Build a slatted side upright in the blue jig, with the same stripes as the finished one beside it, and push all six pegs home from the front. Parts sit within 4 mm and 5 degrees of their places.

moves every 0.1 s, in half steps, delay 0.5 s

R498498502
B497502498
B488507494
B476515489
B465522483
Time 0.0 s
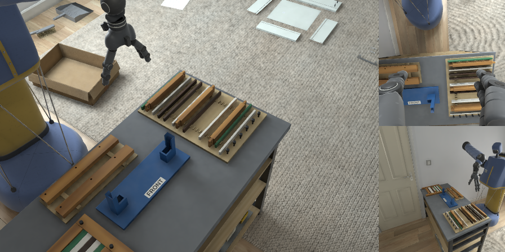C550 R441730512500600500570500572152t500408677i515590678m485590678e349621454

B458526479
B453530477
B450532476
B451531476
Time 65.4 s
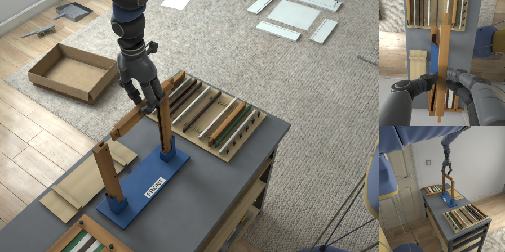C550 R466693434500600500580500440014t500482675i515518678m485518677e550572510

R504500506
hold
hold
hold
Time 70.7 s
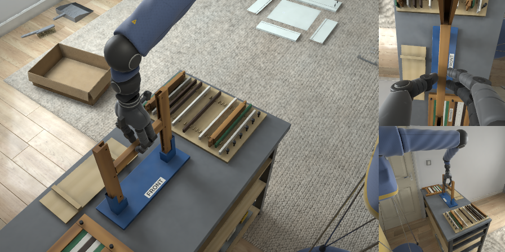C550 R457739433498600502581503441014t500482675i515518677m485518677e540601499

R506536504
R506524506t500515495i500486495m500486495
R504512506t500505498i500495498m500495498
R504506504t500499500i500501500m500501500
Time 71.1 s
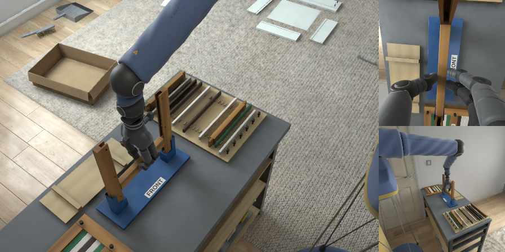C550 R457761433498600502581503441014t500482675i515518677m485518677e538616494

R504504504t500498500i500502500m500502500
Rt500497500i500503500m500504500
Ri500503500
Rt500498500i500503500m500503500
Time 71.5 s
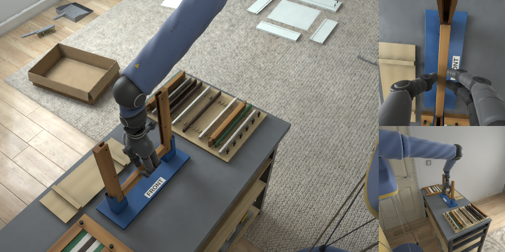C550 R457769433497600502581503441014t500481675i515518677m485518677e538622492

Rt500498500i500503500m500502500
Rt500497500m500502500
Rm500502501
R502502500t500498501
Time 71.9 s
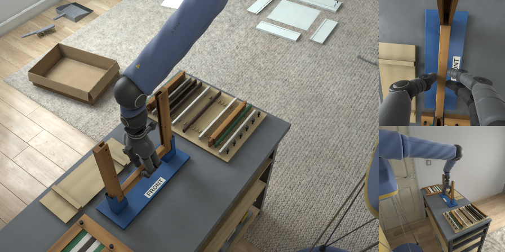C550 R458770434497600502581504441020t500478676i515520678m485520677e538623492

Ri500501501
R504502502
hold
hold
R502482504
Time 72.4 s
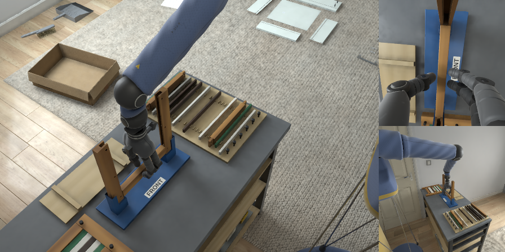C550 R458770434497600502581504441027t500475676i515524678m485524678e538623492

R496464508
R471468527
R446482546498500498500
R430490561496500496500
R429494573498500496500e458520392
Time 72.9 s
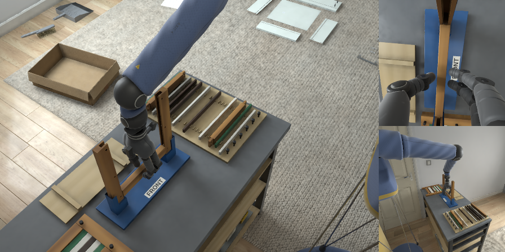C550 R458770433497600502581504441029t500474677i515525678m485525678e538623492

R459496585500500498500
R492496598500500500500
R530502599
R556508596
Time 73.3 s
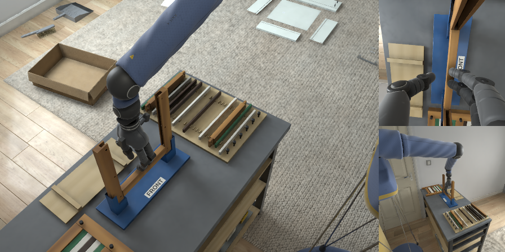C550 R451763438498600502581503441029t500474677i515525678m485525678e537619492

R565510590
R567508591e509494520
R567508587
R567508585t500505500i500495500m500495500
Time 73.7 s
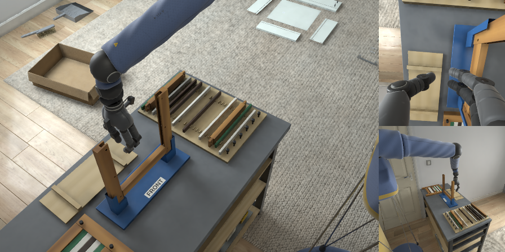C550 R441762456500600500581500441029t500474677i515525678m485525678e537619491

R575512581t500504499i500496499m500497499
R579514575t500511496i500491497m500491497
R586516567t500503499i500497499m500497499e517496523
R590518561t500508497i500493498m500493498e521490523
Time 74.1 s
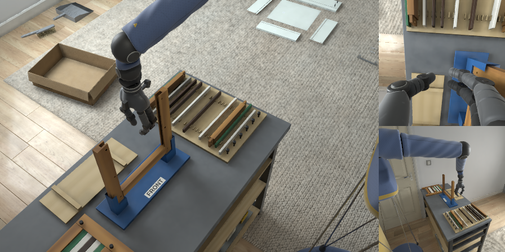C550 R454763476500600500581500441029t500474677i515525678m485525678e546617509

R590518553t500498501i500501501m500502501e531508529
R592518551t500504499i500496499m500497499e543524536
R594520552t500495503i500503502m500503502
R592522551
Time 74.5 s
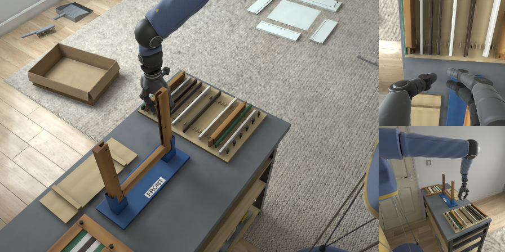C550 R469765494500600500581501441019t500479676i515520678m485521677e559615525

R582518547e537520523
R573516541e533522519
R557514530i500501500
R537510521
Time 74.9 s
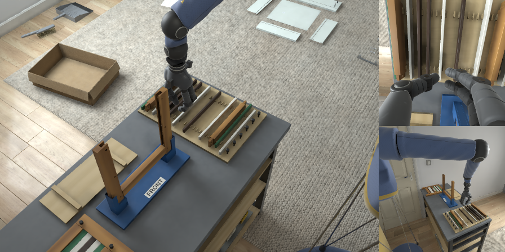C550 R489768506500600501581501441012t500483674i515517677m485517677e575616540

R520506513
hold
hold
hold
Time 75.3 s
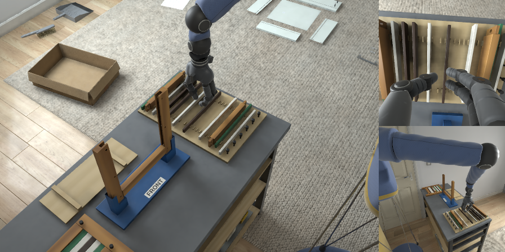C550 R508772516500600500581501441018t500479677i515519678m485519678e592620551

hold
hold
R500502500
hold
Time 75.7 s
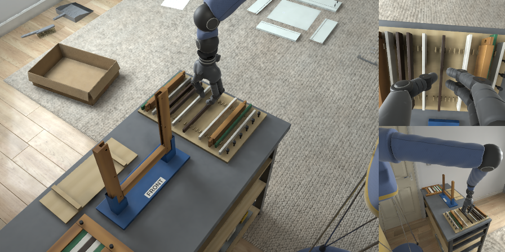C550 R513774519500600500581500441018t500479677i515519678m485519678e597620554

hold
R502502500
hold
hold
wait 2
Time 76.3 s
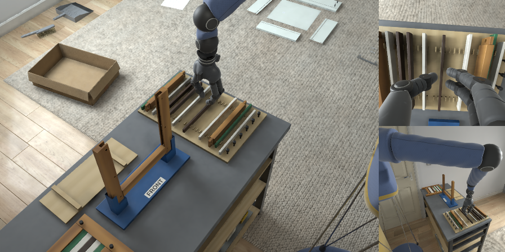C550 R513774519500600500581500441018t500479677i515519678m485519678e597620553

hold
R494514496
R488526490
R483534483
R483538483
R488538488
R496534496
R500528500
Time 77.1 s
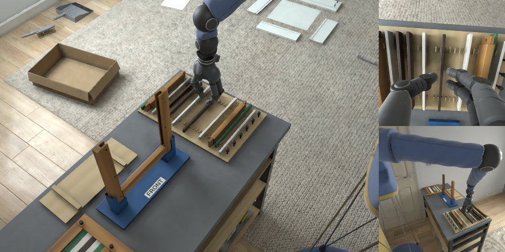C550 R512774519500600500581500441018t500479677i515519678m485519678e596621553

R502520500t500505500i500495500m500496500
R502512500t500506500m500495500
R502508500i500495500m500495500
Rt500506500i500499500m500498500
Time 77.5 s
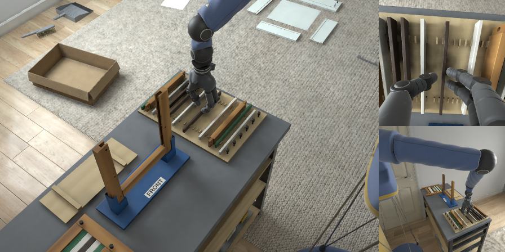C550 R509782515500600500581500441018t500479677i515519678m485519678e591627549

Rt500506500m500500499
Rt500506500
Rt500504498i500494498m500494498
R502500502t500512493i500486494m500486495
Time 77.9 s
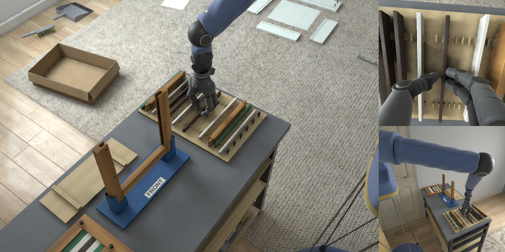C550 R508786515500600500581500441012t500482677i515517678m485517678e590630548

R502490502t500519489i500479491m500479492
R500478502t500521488i500479491m500480492
R500462502i500480492
R502446500e468456489
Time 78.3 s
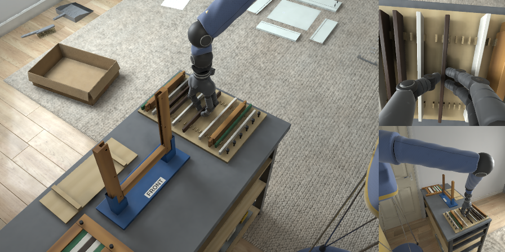C550 R508787515500600500581500441007t500488677i515517679m485517678e590630548

R500426494e470444491
R496412488e466438489
R495402482
R493398476
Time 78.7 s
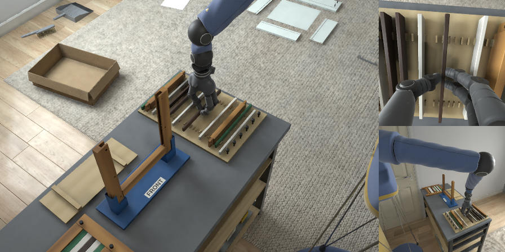C550 R508784515500600500581500441003t500489676i515515678m485515678e590629548

R493398476
R493400476e453434476
R495398476e453430474
R495400476e453434472
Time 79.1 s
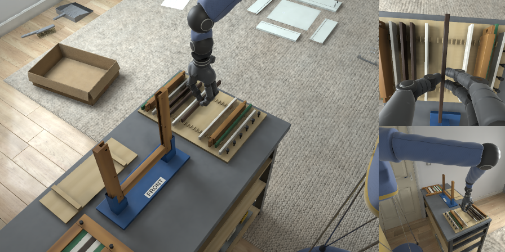C550 R508768514499600501581501441003t500489675i515515678m485515678e593618552

R491400474e449436468
R493400474e445436464
R491400474e441434460
R489402472e438434456
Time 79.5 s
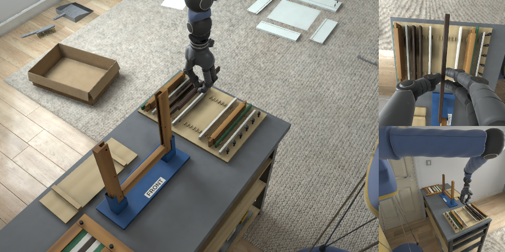C550 R506745508499600501581501441003t500489675i515515678m485515678e595604554

R481406461e424438445
R472414449e412444437
R462434439e395448422
R453452428e378434401
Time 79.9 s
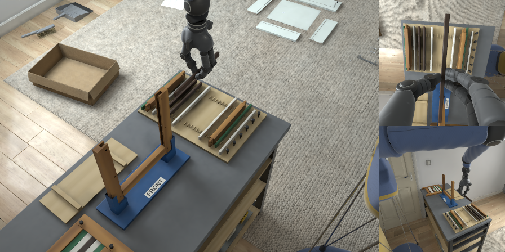C550 R504722502499600501581501441003t500489675i515515678m485515678e597591554

R445470420e370442391
R441488416e368474389
R439502414e368500387
R441508418e374508385
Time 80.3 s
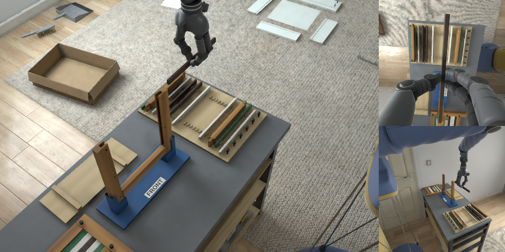C550 R499700492499600500580501441003t500489675i515515678m485515678e593579551

R441508418e378508379
R441508418e381512373
R439508416e383514366
R441510416e389516362
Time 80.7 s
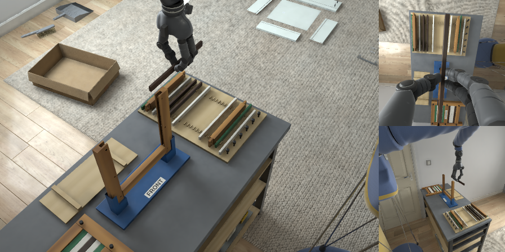C550 R487693474500600500581500441003t500489675i515515678m485515678e578570538

R447512424e399518364
R452514434e409520369
R466514453t500519490i500480491
R479512471
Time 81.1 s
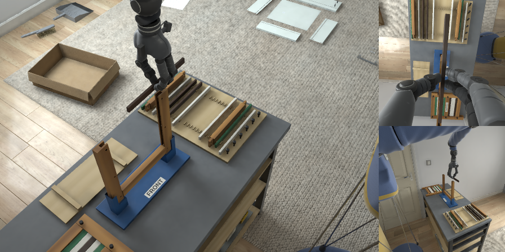C550 R473694455500600500580500441003t500489675i515514678m485515678e561572523

R492508490
hold
hold
hold
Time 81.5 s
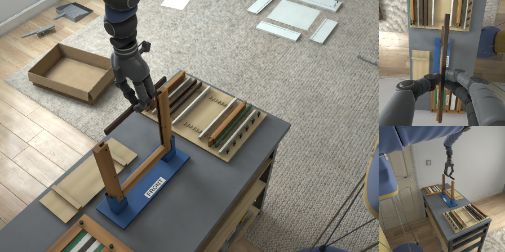C550 R460697438501600500580500441003t500489675i515514678m485515678e548575507

hold
R502502502
R502502504
hold
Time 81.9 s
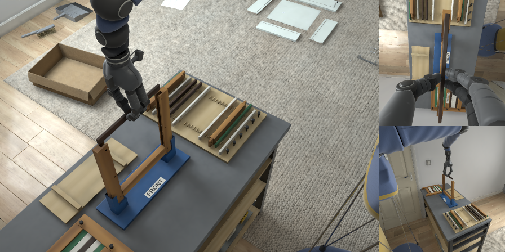C550 R457699433500600500581500441003t500489676i515514678m485514678e545576503

hold
hold
hold
hold
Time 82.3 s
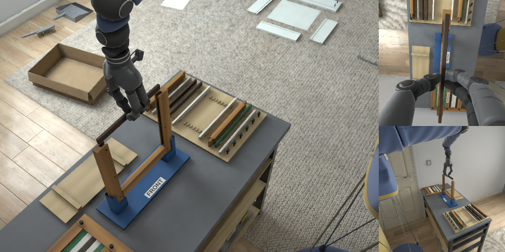C550 R457698433500600500581500441003t500489676i515514678m485514678e545576503

hold
R506502506500500498500
R506502506502500494500
R506504506504500494500
R506504504502500494500
R504508504
R504512504
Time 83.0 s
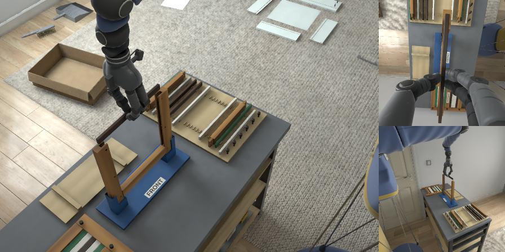C550 R457698433500600500581500441003t500489676i515514678m485514678e545576503

R504516504502500500500
R502516504
R500514500
R500512500498500502500
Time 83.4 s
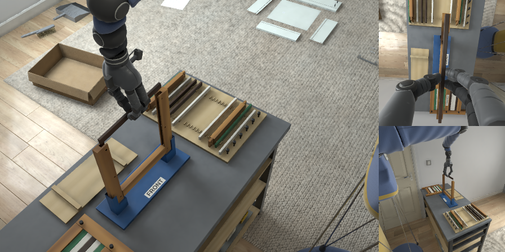C550 R457699434504600502580498441003t500489676i515514678m485514678e543576501

R504512502496500504500
R506514506494500504500
R506518506494500504500
R504520504
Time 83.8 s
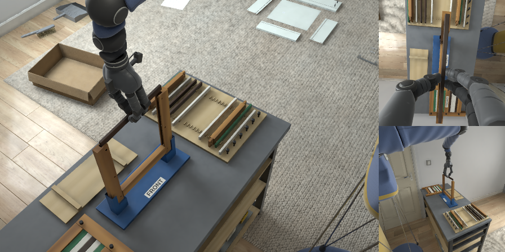C550 R457702434505600502580498441003t500489676i515514678m485514678e543578500

Rt500519491m500480492
R502504502
hold
hold
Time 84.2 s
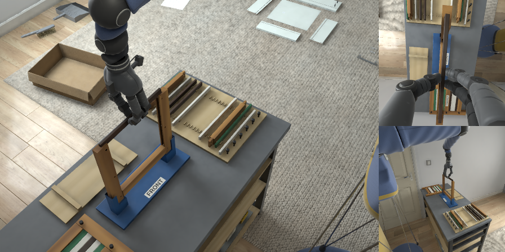C550 R457704434503600500580498441003t500489676i515514678m485514678e544580502

hold
hold
R504502506
hold
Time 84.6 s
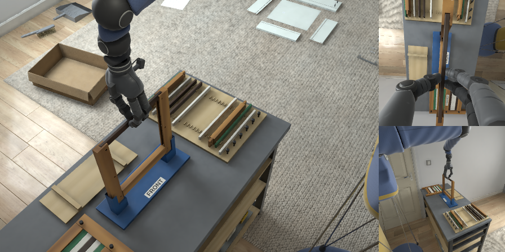C550 R457707434502600498580497441003t500489676i515514678m485514678e544582504

hold
hold
R504500504
hold
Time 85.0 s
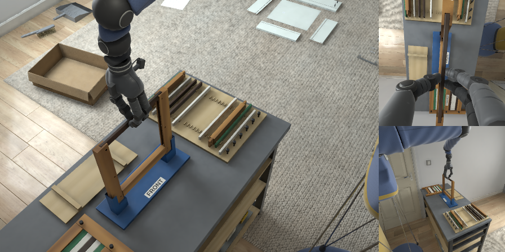C550 R457707434502600498580498441003t500489676i515514678m485514678e544582504

hold
hold
R504524502
R504548502
R502572504
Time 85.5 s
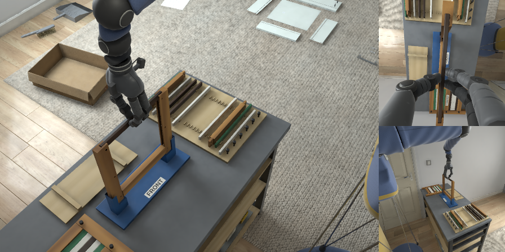C550 R457706434502600498580498441003t500489676i515514678m485514678e544582504

R502588504e447562416
R504604502e449568416
R502606502e451572416
R506610502
R504606502
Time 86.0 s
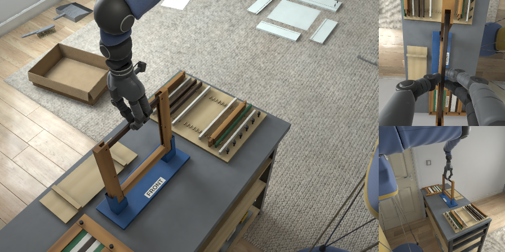C550 R458711434502600498581497441003t500489676i515514678m485514678e543585504

R506610502
R504598502
R504578502
R504560502
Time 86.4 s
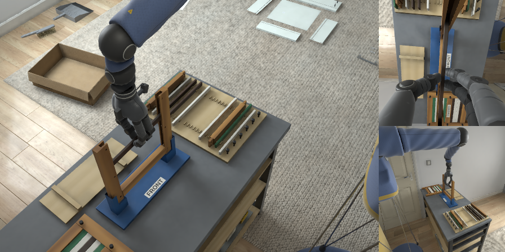C550 R457733434503600498580497441003t500489676i515514678m485514678e540598500

R504538504
R504522502t500515493i500485493m500485493
R504514504t500505498i500495498m500495498
Rt500499500i500501500m500501500
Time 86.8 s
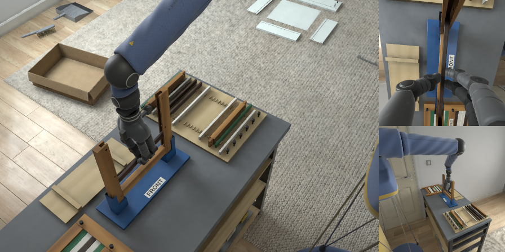C550 R457756434502600498580497441003t500489676i515514678m485514678e538614495

R504506504t500498500i500502500m500502500
Rt500497500i500503500m500503500
Rt500496500i500504500m500504500
Rt500493500i500505500m500504500
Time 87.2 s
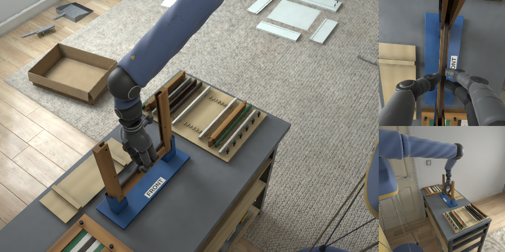C550 R457765434502600498580497441003t500489676i515514678m485514678e538621493

R504500504i500502500m500502500
R502484504
R498466506e466486437
R475468523e465484427
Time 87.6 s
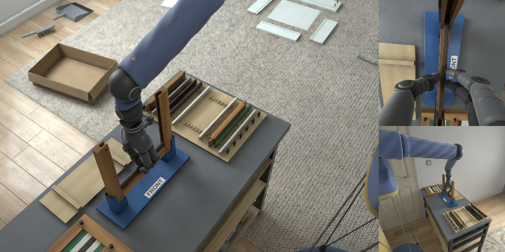C550 R457766434502600498580497441008t500486676i515517678m485516678e538621493

R452482542502500500500
R434488558
R431492568502500502500
R455496582
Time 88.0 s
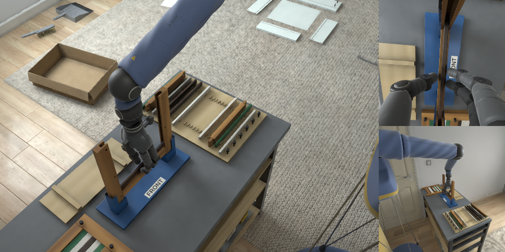C550 R457764434502600498580498441018t500479676i515520678m485520678e538620494

R488500596
R524504599502500504500
R553506594
R565510590e507498518
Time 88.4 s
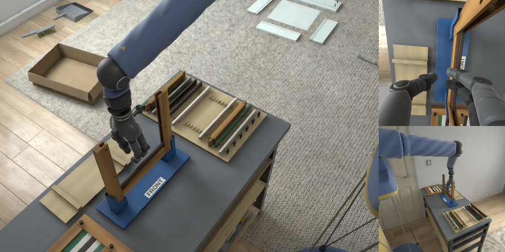C550 R447758442502600499580498441018t500479676i515520678m485520678e536617490

R565512584
R565510584
R565510586
R567512585
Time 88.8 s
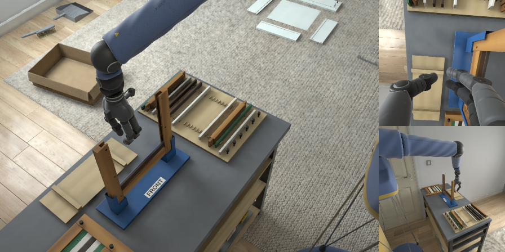C550 R442758461500600500580500441018t500479676i515520678m485520678e539616496

R569516583e511498516
R569518579e511498514
R573522577e513502517
R573526571e523516521
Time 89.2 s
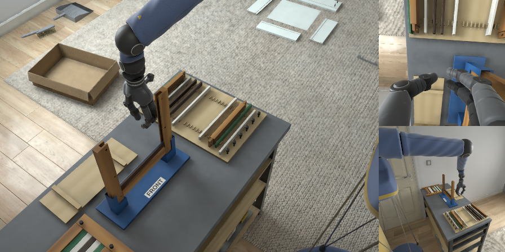C550 R456759480499600500580501441018t500479676i515520678m485520678e549614513

R573528571e529532525
R575528571
R575528571
R568526565
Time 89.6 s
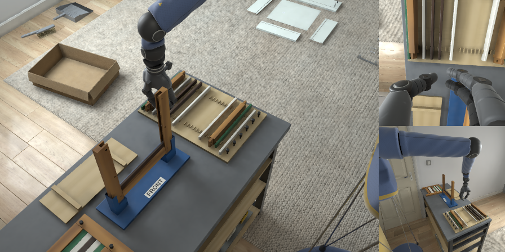C550 R471762498499600500580501441018t500479676i515520678m485520678e561612528

R558522556
R546518544
R533514529
R517508515e482506487
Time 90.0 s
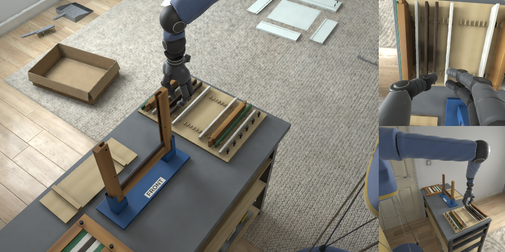C550 R487768514500600500580501441018t500479676i515520678m485520678e576617541

Re471504481
hold
hold
hold
